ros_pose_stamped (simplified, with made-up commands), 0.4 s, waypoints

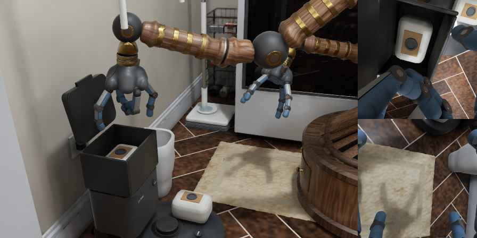R 455 26 380, 27 52 -81, 84 -54 -6, 195, tips 0 -110 179, 109 0 179, 0 109 179, -109 0 179. L 794 512 505, 12 0 -99, -53 -85 -6, 148, tips 0 83 179, -26 0 110, 0 -85 179, 15 0 140. Camera 240 1444 1013, 34 -83 -44, -93 -36 -4
right_pose: {position: {x: 0.4549, y: 0.0259, z: 0.3803}, orientation: {x: -0.838, y: -0.449, z: -0.255, w: 0.175}}
right_gripper: {position: 0.1954}
right_thumb: {thumb_x: 0.0000, thumb_y: -0.1096, thumb_z: 0.1789}
right_index: {index_x: 0.1094, index_y: 0.0000, index_z: 0.1790}
right_middle: {middle_x: 0.0000, middle_y: 0.1094, middle_z: 0.1790}
right_ring: {ring_x: -0.1094, ring_y: 0.0000, ring_z: 0.1790}
left_pose: {position: {x: 0.7942, y: 0.5118, z: 0.5048}, orientation: {x: -0.959, y: 0.276, z: -0.058, w: 0.014}}
left_gripper: {position: 0.1476}
left_thumb: {thumb_x: 0.0000, thumb_y: 0.0825, thumb_z: 0.1787}
left_index: {index_x: -0.0265, index_y: 0.0000, index_z: 0.1103}
left_middle: {middle_x: 0.0000, middle_y: -0.0847, middle_z: 0.1790}
left_ring: {ring_x: 0.0145, ring_y: 0.0000, ring_z: 0.1403}

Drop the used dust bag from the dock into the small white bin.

right_pose: {position: {x: 0.4548, y: 0.0258, z: 0.3803}, orientation: {x: -0.838, y: -0.448, z: -0.256, w: 0.175}}
left_pose: {position: {x: 0.8174, y: 0.5208, z: 0.4283}, orientation: {x: -0.960, y: 0.277, z: -0.035, w: 0.013}}
left_gripper: {position: 0.1475}
left_thumb: {thumb_x: 0.0000, thumb_y: 0.0833, thumb_z: 0.1790}
left_index: {index_x: -0.0262, index_y: 0.0000, index_z: 0.1134}
left_middle: {middle_x: 0.0000, middle_y: -0.0849, middle_z: 0.1789}
left_ring: {ring_x: 0.0196, ring_y: 0.0000, ring_z: 0.1321}
